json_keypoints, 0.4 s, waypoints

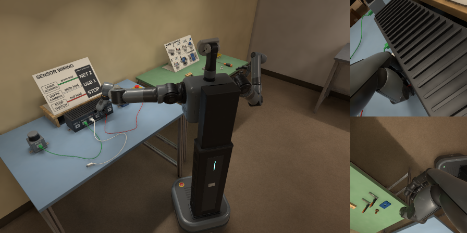R 539 -452 220, 68 69 -27, -27 -11 -96, 26, tips 17 25 124, 25 68 125, 6 68 125, -13 41 66. L 443 648 52, 19 -20 -96, 49 -83 27, 5, tips 16 -35 123, 24 -57 124, 6 -56 124, -13 -40 63. Base. Camera -1068 468 1091, 78 -19 -60, -23 -97 0
{"right": {"points": [457.5, -534.4, 252.5, 544.9, -449.6, 242.6, 532.3, -454.4, 198.2], "thumb": [16.7, 25.0, 123.5], "index": [25.4, 67.7, 125.1], "middle": [5.6, 68.1, 125.0], "ring": [-13.1, 40.6, 66.5]}, "left": {"points": [420.6, 671.5, 167.6, 449.3, 637.2, 55.5, 437.1, 658.2, 48.8], "thumb": [15.6, -34.7, 122.8], "index": [24.4, -56.7, 124.3], "middle": [5.6, -56.0, 123.8], "ring": [-13.2, -40.5, 63.2]}, "base": [0.0, 0.0, 0.000]}

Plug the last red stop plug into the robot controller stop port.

{"right": {"points": [459.2, -533.4, 252.3, 546.5, -448.6, 241.9, 533.9, -453.4, 198.0], "thumb": [16.8, 25.5, 124.3], "index": [25.2, 67.8, 125.1], "middle": [5.6, 68.2, 124.9], "ring": [-13.2, 40.6, 66.6]}, "left": {"points": [428.9, 676.9, 167.5, 456.3, 644.8, 54.7, 446.6, 661.5, 49.3], "thumb": [21.9, -70.5, 103.8], "index": [22.4, -37.6, 115.3], "middle": [5.6, -39.0, 113.9], "ring": [-13.2, -40.5, 59.2]}, "base": [-0.1, 0.0, 0.000]}
